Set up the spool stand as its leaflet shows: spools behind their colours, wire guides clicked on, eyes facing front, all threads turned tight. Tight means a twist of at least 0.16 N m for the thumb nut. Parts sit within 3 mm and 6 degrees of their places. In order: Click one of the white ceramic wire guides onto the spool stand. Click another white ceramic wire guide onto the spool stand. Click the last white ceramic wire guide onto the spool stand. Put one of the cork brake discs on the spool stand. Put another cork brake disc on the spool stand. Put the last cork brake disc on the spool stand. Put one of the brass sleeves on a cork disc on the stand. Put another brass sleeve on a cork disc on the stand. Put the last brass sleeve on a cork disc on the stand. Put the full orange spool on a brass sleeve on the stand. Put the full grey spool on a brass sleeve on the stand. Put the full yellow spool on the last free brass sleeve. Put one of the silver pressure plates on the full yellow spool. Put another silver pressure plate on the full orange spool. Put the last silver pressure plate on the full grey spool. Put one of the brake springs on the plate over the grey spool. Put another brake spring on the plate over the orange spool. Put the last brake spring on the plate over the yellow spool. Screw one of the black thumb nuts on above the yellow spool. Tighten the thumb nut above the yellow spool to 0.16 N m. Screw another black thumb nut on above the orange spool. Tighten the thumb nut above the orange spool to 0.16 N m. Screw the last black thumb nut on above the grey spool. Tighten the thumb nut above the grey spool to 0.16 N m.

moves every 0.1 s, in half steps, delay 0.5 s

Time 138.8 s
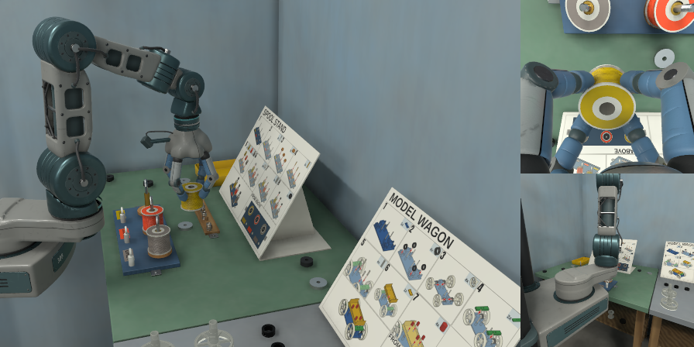C522 R453639574501600500546500589046t500468657i532500657m500532657r467500657e403544531

R434504579
R453516554
R478512528
R492504508
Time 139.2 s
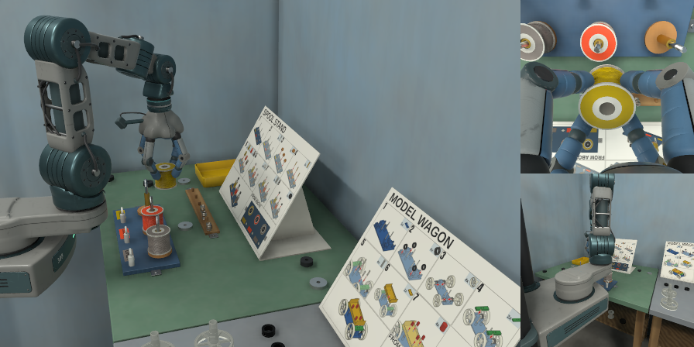C522 R434634595501600500546500589046t500468657i532500657m500532657r467500657e399544537

hold
hold
R502514501
R504532501502500500500
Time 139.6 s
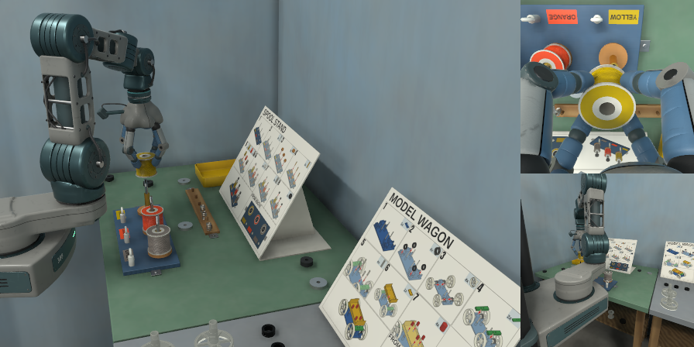C522 R420635612500600500546500589046t500468657i532500657m500532657r467500657e398544548

R502544500
R500548498
R500544500
R502534500
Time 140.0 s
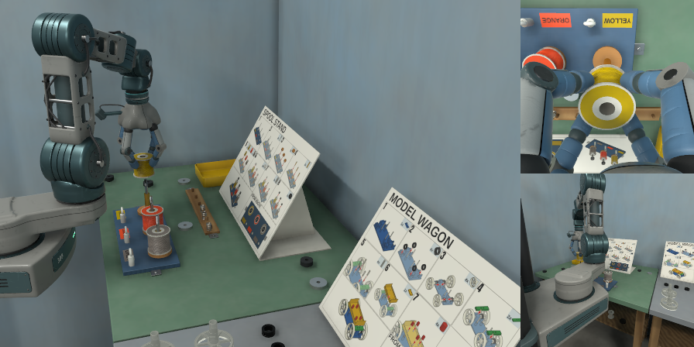C522 R419636613500600500546500589046t500468657i532500657m500532657r467500657e398544549

R502518500
R500504498
hold
hold
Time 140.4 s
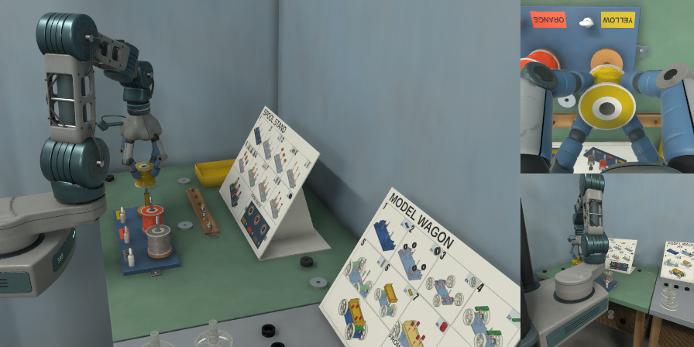C522 R419644613500600501546499589046t500468657i532500657m500532657r467500657e399545553

hold
R500500500
R500502500
R500506500
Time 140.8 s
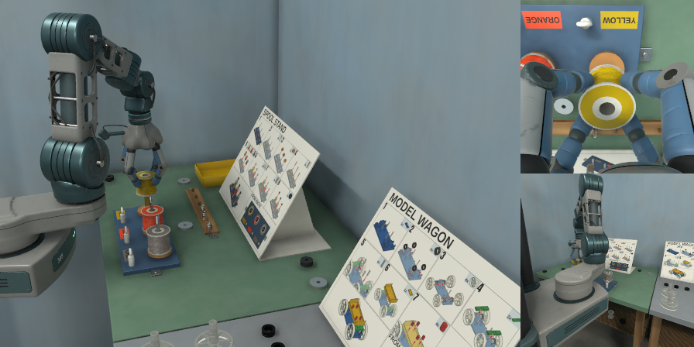C522 R419649613500600501546499589046t500468657i532500657m500532657r467500657e400545555

R500508500
R500510500
R500508500
hold
hold
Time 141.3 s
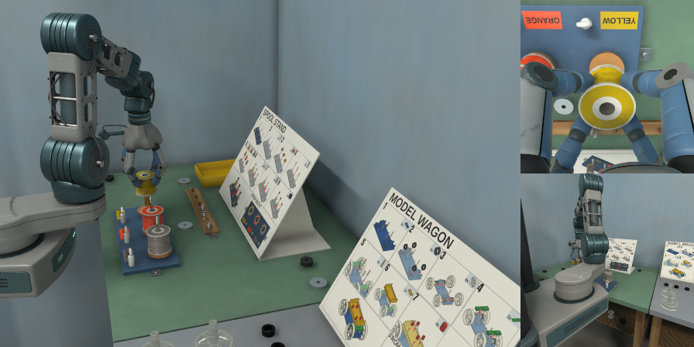C522 R419650613500600501546499589046t500468657i532500657m500532657r467500657e400545555

hold
R500522498
R500546500
R500554500
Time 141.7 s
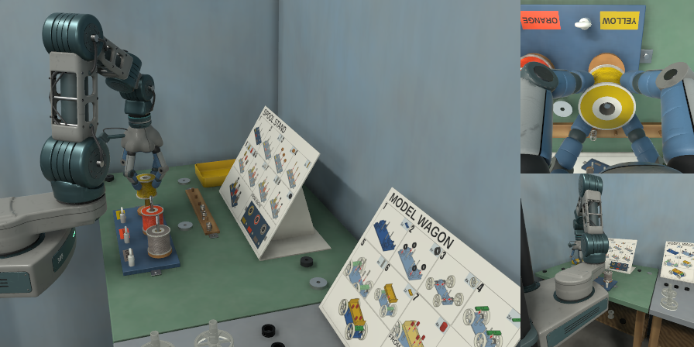C522 R419652613500600501546499589046t500468657i532500657m500532657r467500657e401545557

R500542500
R500524498
hold
hold
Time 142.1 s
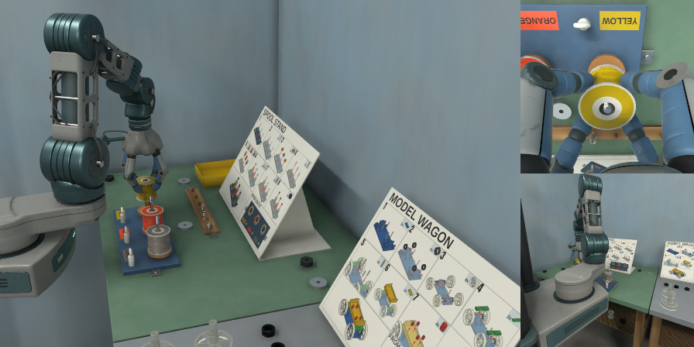C522 R419655613500600501546499589046t500468657i532500657m500532657r467500657e401545558

Rt500509497i486500495m500486495r513500495
Rt500503499i495500498m500495498r505500498
Rt500499500i501500500m500501500r499500500
Rt500497500i503500500m500503500r497500500
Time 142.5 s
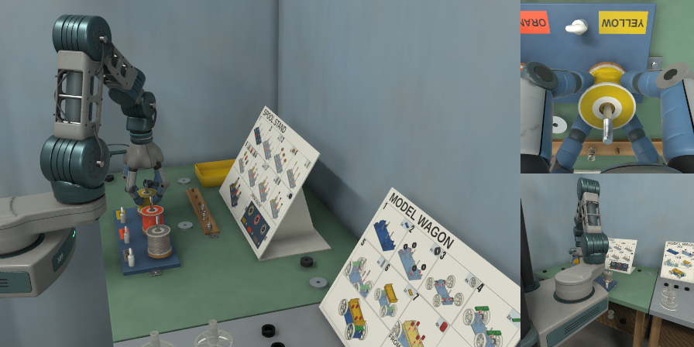C522 R419663613500600501546499589046t500468657i532500657m500532657r467500657e403547564

Rt500495500i505500500m500505500r495500500
Rt500489500i511500500m500511500r489500500
Rt500491500i509500500m500509500r492500500
Rt500495500m500505500
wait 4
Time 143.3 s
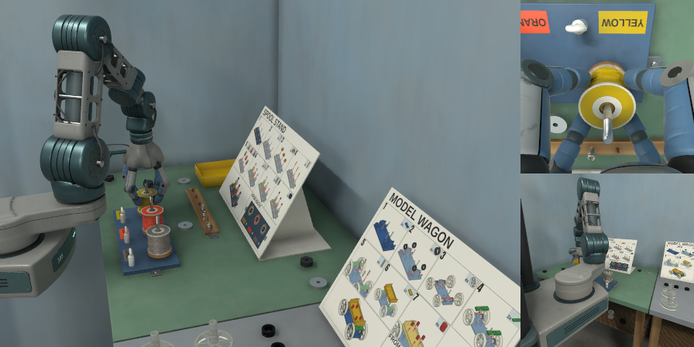C522 R419663613500600501546499589059t500461657i538500657m500539658r461500657e403547564

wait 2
R500494500
R500468500
R500436500
R500416498
R500414498
R500444500
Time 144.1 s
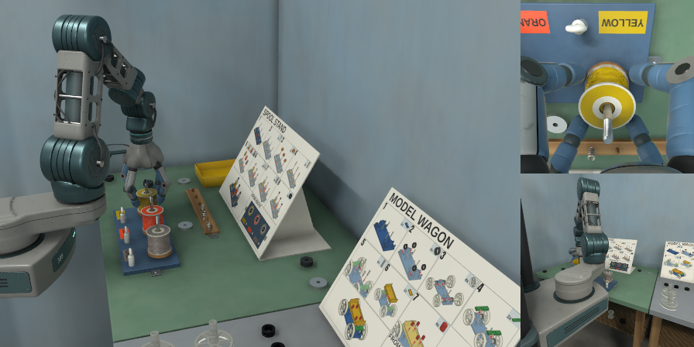C522 R419663613500600501546499589069t500456657i544500657m500544658r456500657e403547564

hold
hold
R500500500
R500496502t500505500i494500500m500494500r505500500
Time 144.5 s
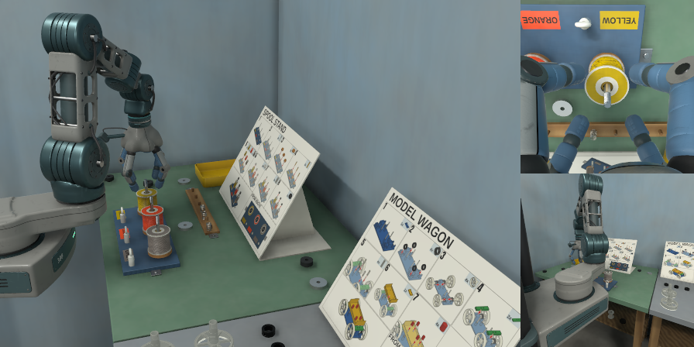C522 R419649613500600501546499589069t500456657i544500657m500544658r456500657e400545556

R507484519t500511500i488500500m500488500r511500500
R512476540t500511500i488500500m500488500r511500500
R522488577t500512500i488500500m500488500r511500500
R532508608t500511500i489500500m500489500r511500500
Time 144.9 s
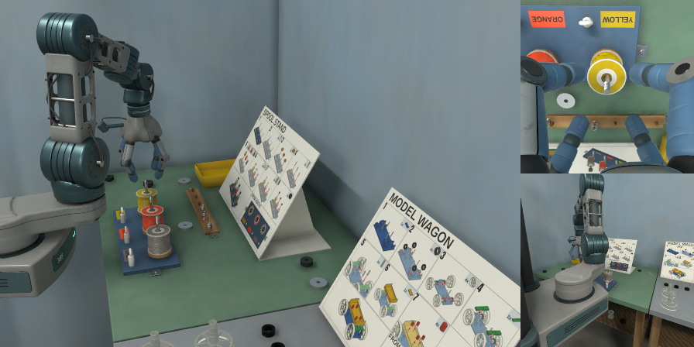C522 R419644613500600501546499589069t500456657i544500657m500544658r456500657e399544552

R537526623t500505500i495500500m500495500r509500500
R538534627t500504500i495500500m500496500r504500500
R538536625500500498500t500501500i498500499m500497499
R538538627t500505498i492500497m500491497r506500497
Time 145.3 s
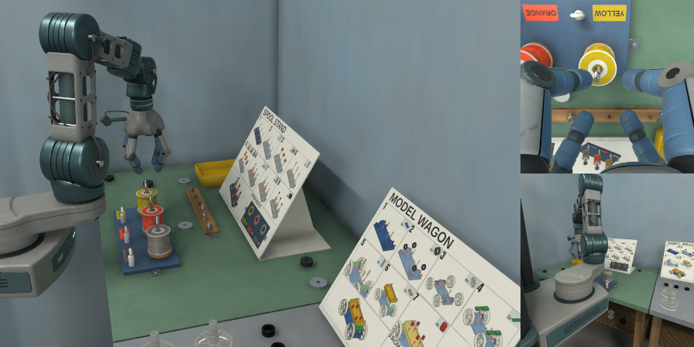C522 R421641619500600501546499589047t500467657i533500658m500533658r466500657e399545555

R538542625t500502499i496500499m500496499r504500499
R536544617t500506498i491500497m500492497r509500497
R527548588t500497501i503500501m500503501r497500501
R518548557t500498502i504500502r497500502
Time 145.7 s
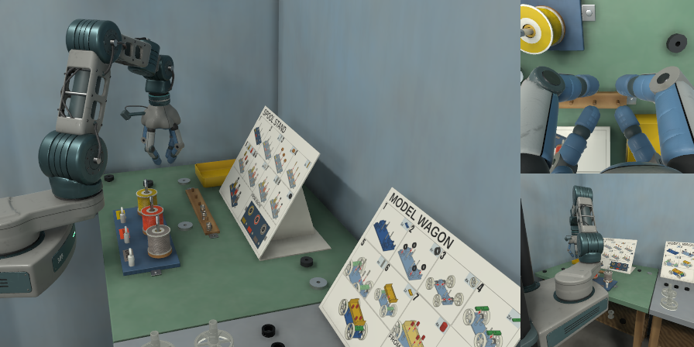C522 R429646645500600500546500589031t500475657i525500658m500525658r475500657e405551579

R508530527m500505502
hold
R500500502502500500500
Ri501500500
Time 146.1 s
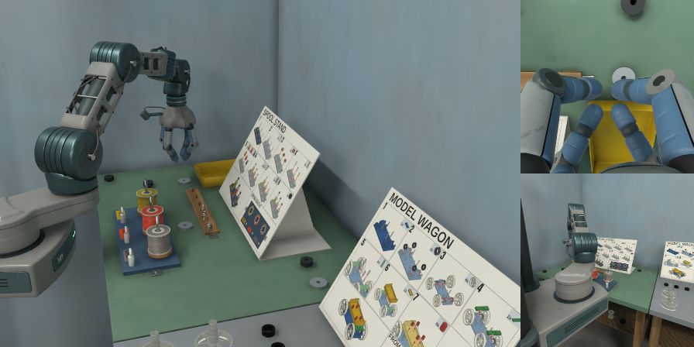C522 R436655670500600499546501589019t500480656i518500655m500518655r481500655e409568604

hold
R500502498
R500516498
R498536499
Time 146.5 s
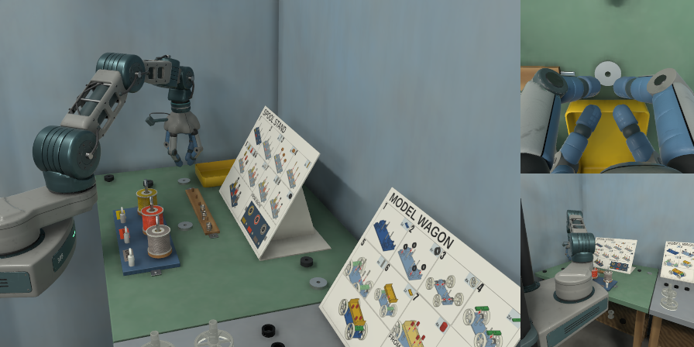C522 R438660675500600499546500589027t500477658i523500657m500523657r477500657e410576611

R496552499
R496558499
R498550500
R500536500
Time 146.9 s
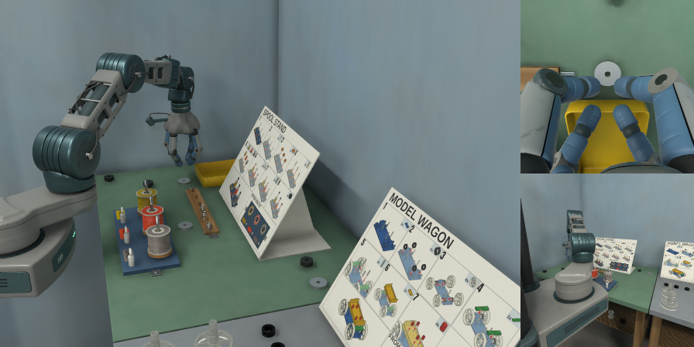C522 R438660675500600500546500589027t500477658i523500657m500523657r477500657e410576611

R500518500
hold
hold
Rt500506499i495500500m500496500r505500500
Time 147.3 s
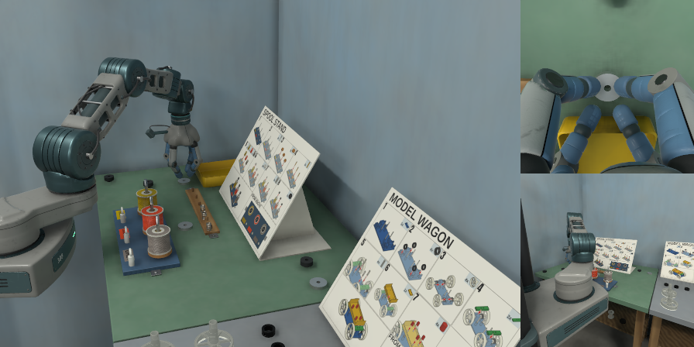C522 R437671675500600499546501589027t500477658i524500657m500523657r477500657e411580613

hold
Rt500506500i495500500m500495500r505500500
Rt500504500i495500500m500495500r505500500
Rt500499500i495500500m500495500r505500500
Rt500503498i497500498m500497498r503500498
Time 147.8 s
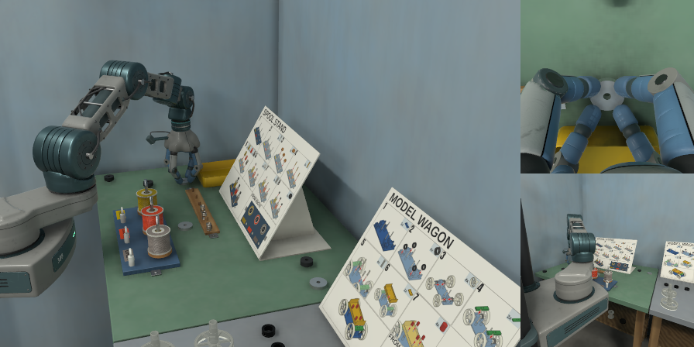C522 R437675675500600500546500589027t500477658i524500657m500523657r477500657e411582614

Rt500506497i492500495m500492495r508500495
Rt500510495i487500492m500487492r513500492
Ri486500493m500486493r514500493
hold
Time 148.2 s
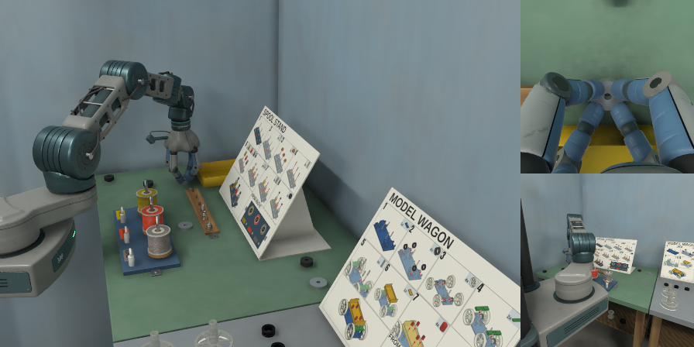C522 R437674675500600500546500589018t500482658i519500658m500519658r482500658e411582613

hold
hold
R500496498
R498474492
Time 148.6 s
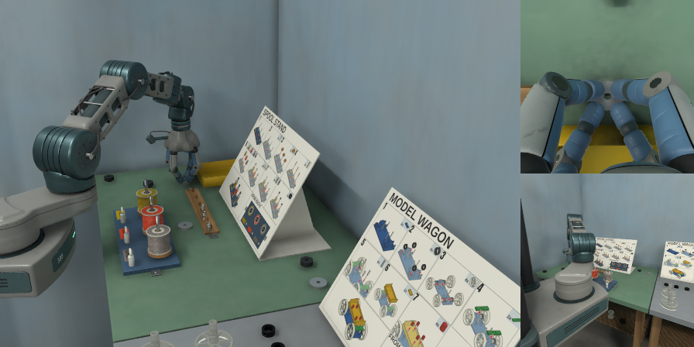C522 R437675675500600500546500589017t500482657i518500657m500519657r482500657e411582613

R494448483
R487432454
R478430423
R472432400e490414406
R468438392
R470444390
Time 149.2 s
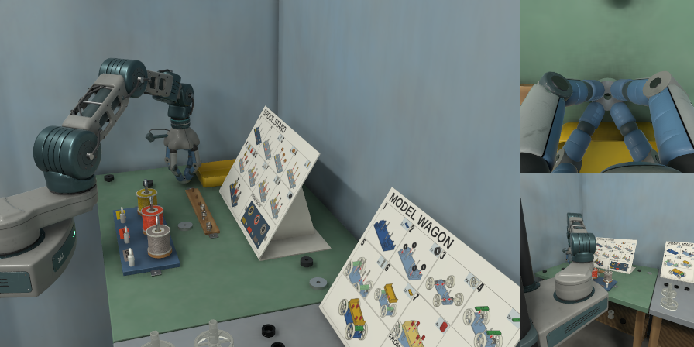C522 R437671674500600500546500589017t500482657i518500657m500519657r482500657e411580613

R468446392
R468446390
R467450388
R467458388
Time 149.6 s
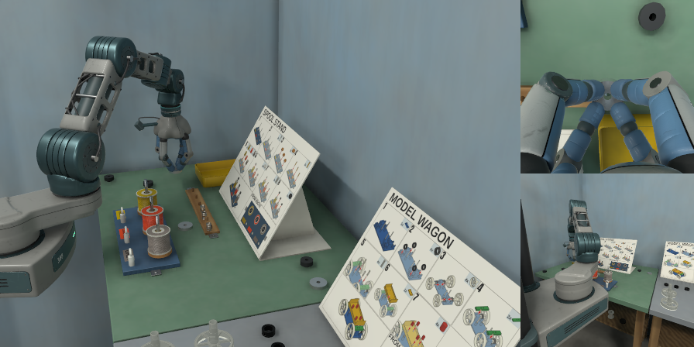C522 R432657657501600500546499589017t500482657i518500657m500519657r482500657e409564598

R469468396
R477490421
R486510450
R493514477
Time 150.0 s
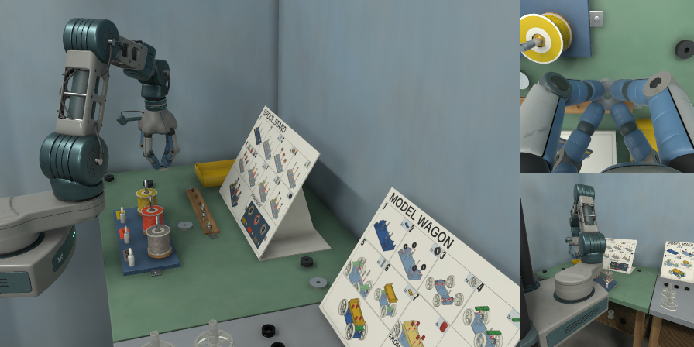C522 R425646634501600501546499589017t500482657i518500657m500519657r482500657e404550575

hold
hold
hold
hold
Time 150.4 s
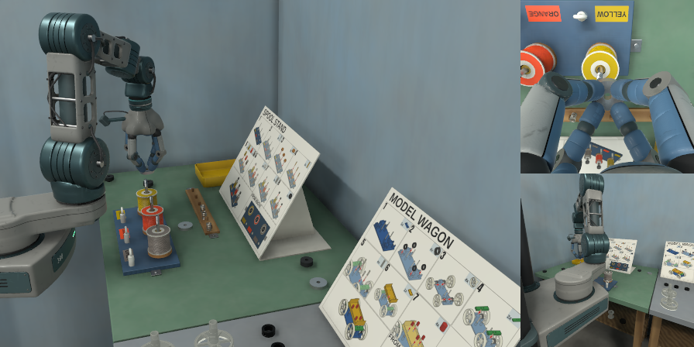C522 R420641615501600501546499589017t500482657i518500657m500519657r482500657e400545554

R500504498
R500508498
R500512498
R500512500
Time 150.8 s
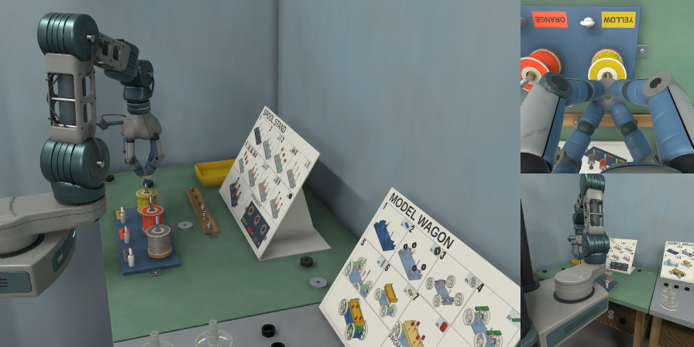C522 R419643613500600500546500589017t500482657i518500657m500519657r482500657e400545552

R500512500
R500510500
R500510500
R500512500
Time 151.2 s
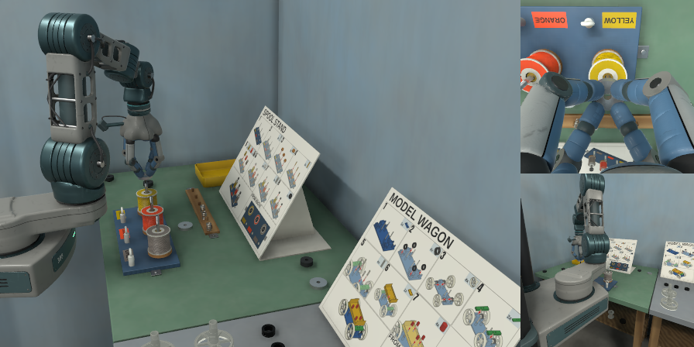C522 R419644613500600500546500589017t500482657i518500657m500519657r482500657e400545553

R500512500
R500512498
R500510500
R500510500
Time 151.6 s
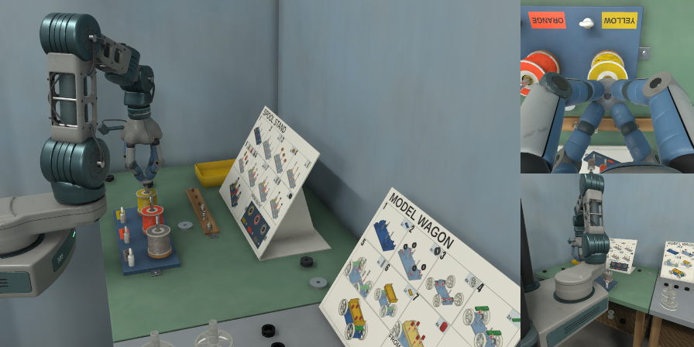C522 R419646613500600500546500589017t500482657i518500657m500519657r482500657e400545554

R500512500
R500512498
R500512500
R500500500
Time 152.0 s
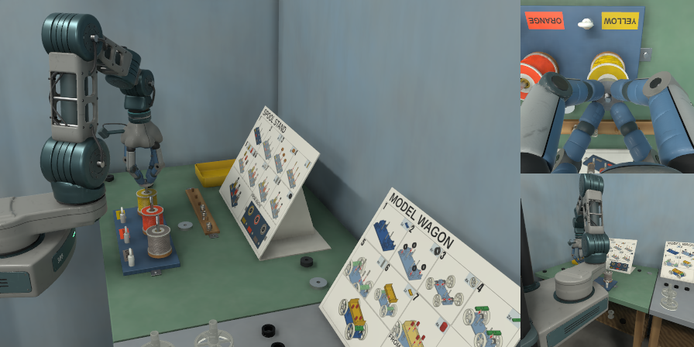C522 R419649613500600500546500589017t500482657i518500657m500519657r482500657e401545555

hold
hold
hold
hold
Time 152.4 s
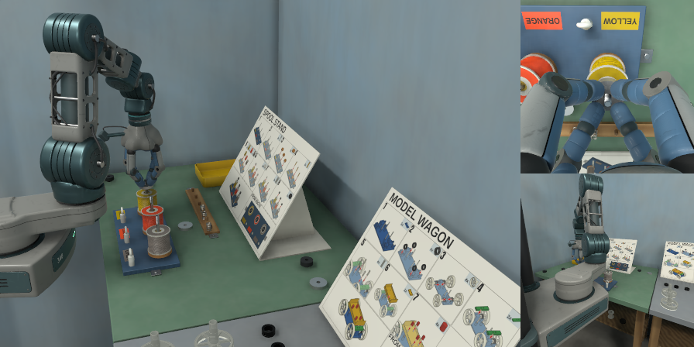C522 R419651613500600500546500589017t500482657i518500657m500518657r482500657e401545556

hold
hold
R502502500
hold
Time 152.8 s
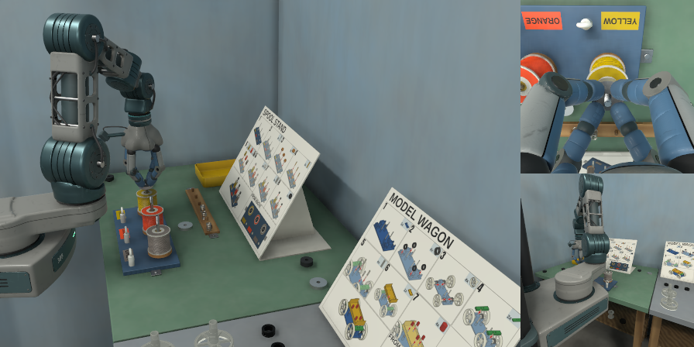C522 R419651613500600500546500589017t500482657i518500657m500519657r482500657e401545556

R500504500
R498504500
R498504500
R498504499
R499504496
R501504498
R502504500
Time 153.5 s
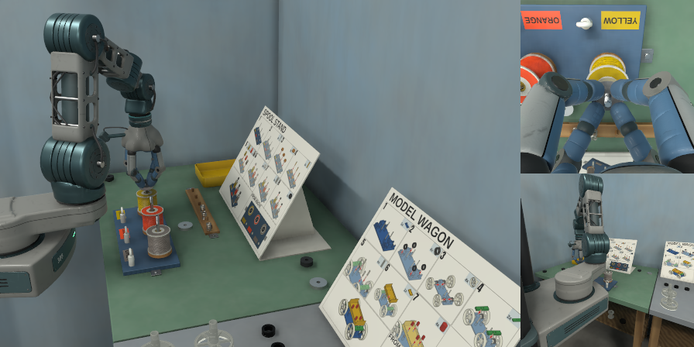C522 R419651613500600500546500589017t500482657i518500657m500519657r482500657e401545557

hold
R500502500
hold
R498502500
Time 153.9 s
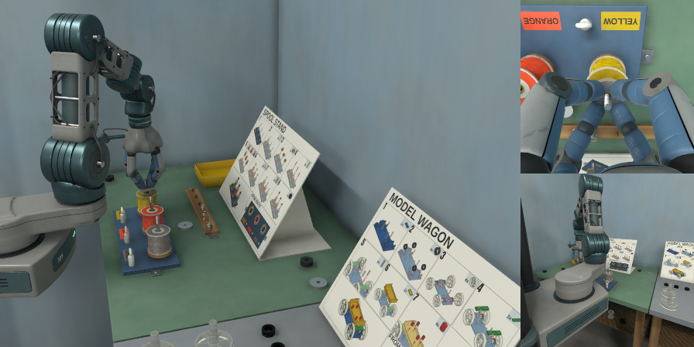C522 R419652613500600500546500589017t500482657i518500657m500519657r482500657e401545557

hold
R500500500
hold
R500502500
R500506500
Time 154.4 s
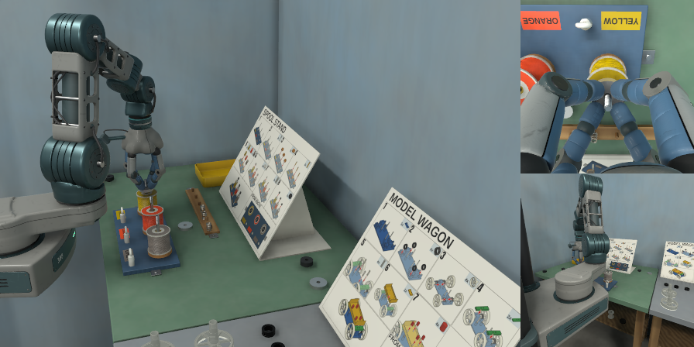C522 R419653613500600500546500589017t500482657i518500657m500519657r482500657e401545558

R500510500
R500508498
hold
hold
R500500500
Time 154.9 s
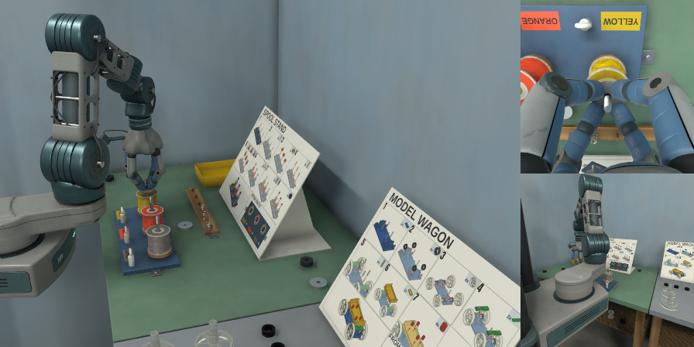C522 R419653613500600500546500589017t500482657i518500657m500519657r482500657e401546558

Rt500506497i491500495m500491495r509500495
Rt500499499i499500498m500499498r501500498
Rt500495500i504500500m500504500r495500500
Rt500494501i505500501m500505501r494500501
Rt500495501i505500501m500505501
Rt500498500
Ri501500500m500501500r499500500
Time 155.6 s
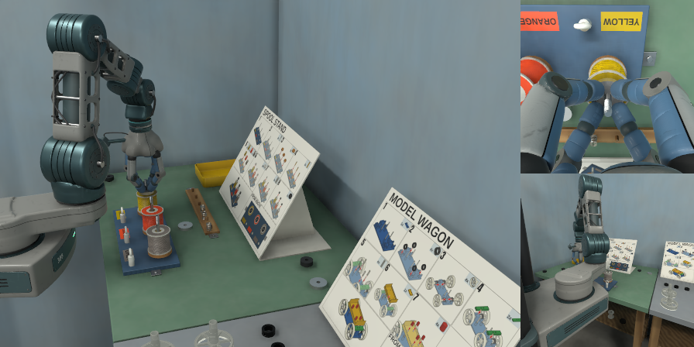C522 R419655613500600500546500589017t500482657i518500657m500519657r482500657e402546559

R500496500
R500474500
R502448500
R506434501
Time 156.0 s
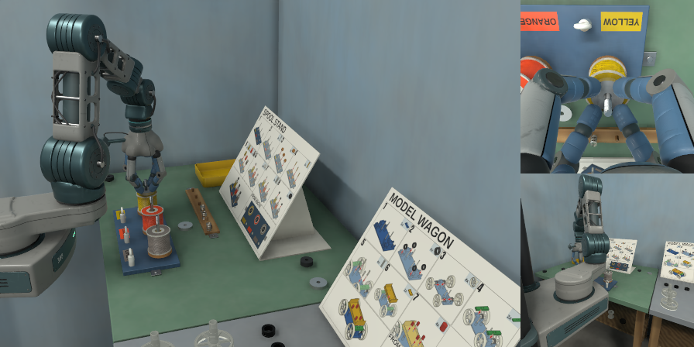C522 R419655613500600500546500589028t500476658i523500657m500523657r477500658e402546559

R516436500500498500500
R543464500500496500500
R568498494500496500500
R578534473500494500500
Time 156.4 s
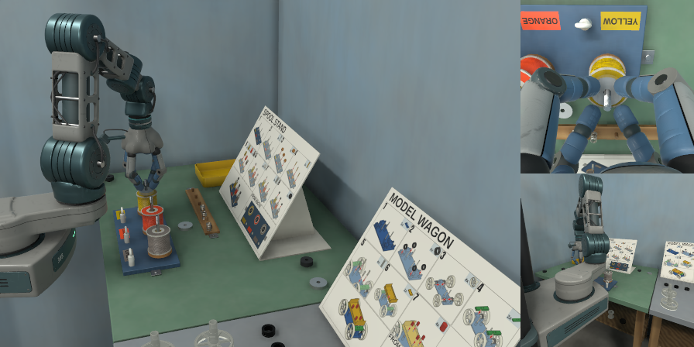C522 R419651613500600500546500589028t500476657i524500657m500524657r476500658e401545557

R575554451500492500500
R571562436500492500500
R567560437500494500500
R551554455
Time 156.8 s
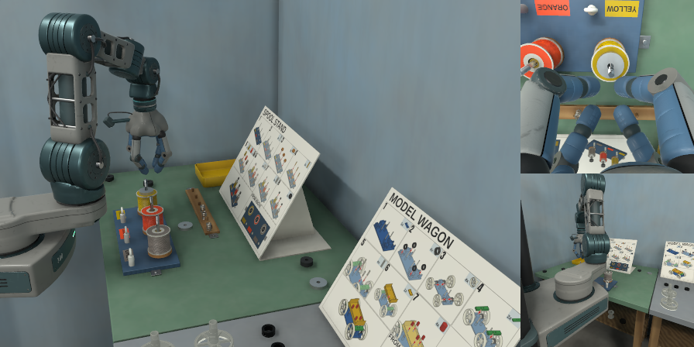C522 R425641613500600500545499590029t500476657i524500657m500524657r476500658e401545552

R529546477501498498500
R512528491
hold
R500500500500500500500
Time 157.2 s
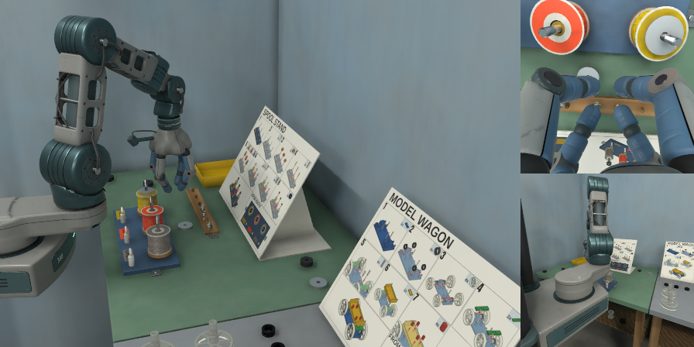C522 R441652603499600500540500592029t500476657i524500657m500524657r476500658e408546553

hold
hold
R500518500
R500538500
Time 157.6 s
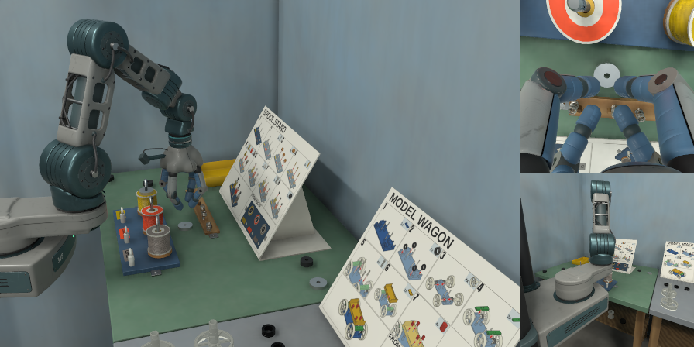C522 R447660599500600501539499592029t500476657i524500657m500524657r476500658e414548554

R500554500
R498556500
R498548499
R500536500
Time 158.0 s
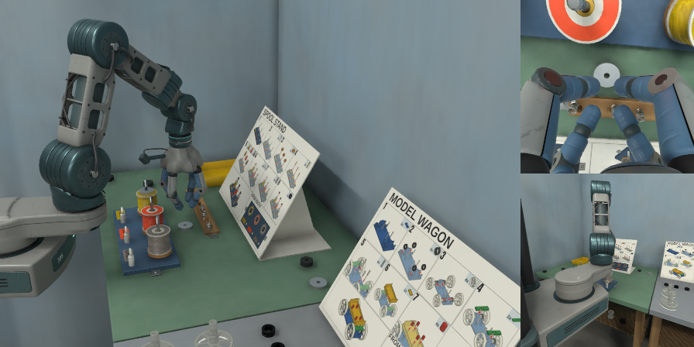C522 R447660599500600501538499592029t500476657i524500657m500524657r476500658e414548554

R500520500
hold
hold
Rt500505500i495500500m500495500
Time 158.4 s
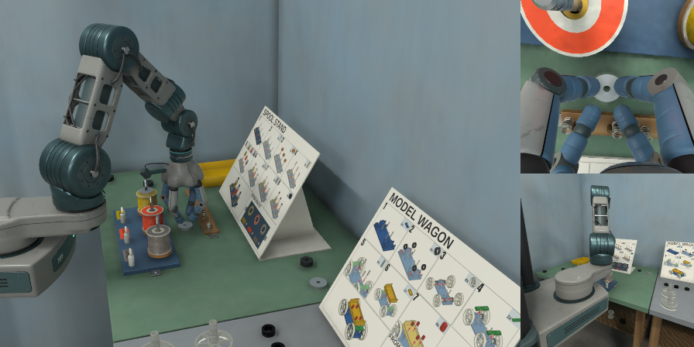C522 R447671599500600500538500592029t500476657i524500657m500524657r476500658e418551560

Rt500510500
Rt500505500i495500500m500495500
Rt500505500i495500500m500495500
Rt500499500i495500500m500499500
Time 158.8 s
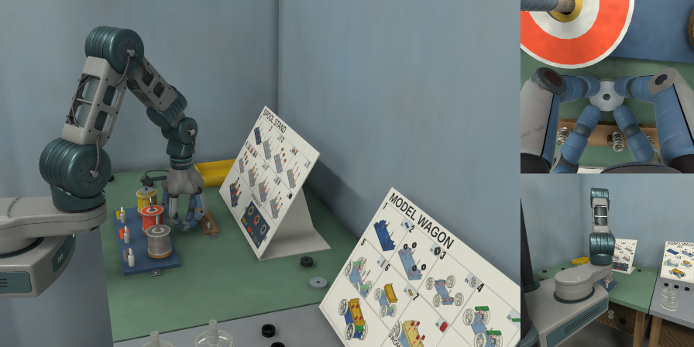C522 R447675599500600501539500592028t500476657i523500657m500524657r476500657e420553563

Rt500504498i497500498m500496498r504500498
Rt500507496i492500495m500491495r509500496
Rt500511495i487500493m500486493r514500494
Ri487500493
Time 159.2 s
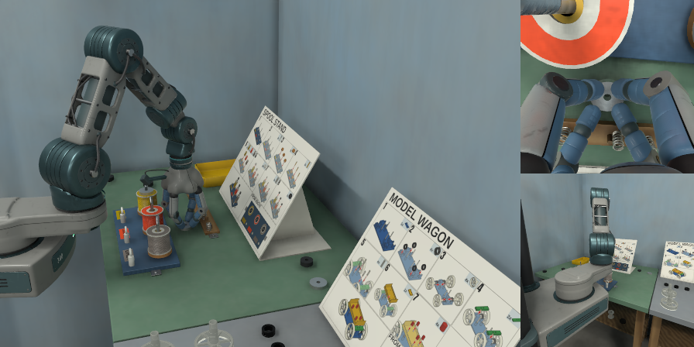C522 R447675599500600501538499592019t500482658i519500657m500520658r476500657e420553562

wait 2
R502502500
R502496500
R500472498
R497442497500502500500
R486412491500504500500
